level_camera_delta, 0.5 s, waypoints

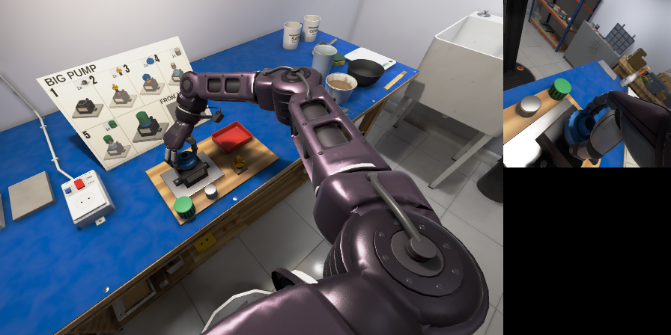R -190 477 392, 0 100 0, -66 0 -75, 50, tips 12 9 105, 20 71 106, 6 71 105, -8 36 48, -19 35 44. Base. Camera 579, 0 80 60, 100 0 0

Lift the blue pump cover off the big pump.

R513471504501508500484t502527495i499488499m500488497r500500500l501501500
